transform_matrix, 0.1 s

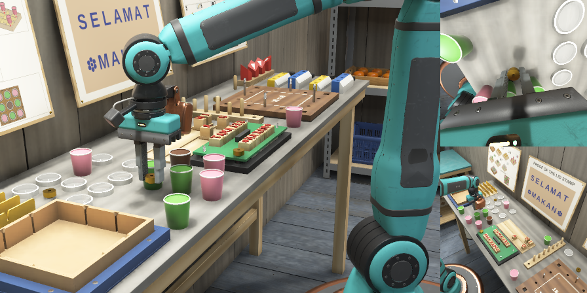R 486 250 56, 1 0 -100, 100 -6 1, 25. Camera -34 1165 455, 36 -88 -31, -93 -38 -1
matrix: 0.055 0.998 0.006 0.486 0.998 -0.055 0.001 0.250 0.001 0.006 -1.000 0.056; gripper: 0.025

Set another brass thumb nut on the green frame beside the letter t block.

matrix: -0.049 0.999 0.005 0.484 0.999 0.049 0.001 0.219 0.001 0.005 -1.000 0.082; gripper: 0.015
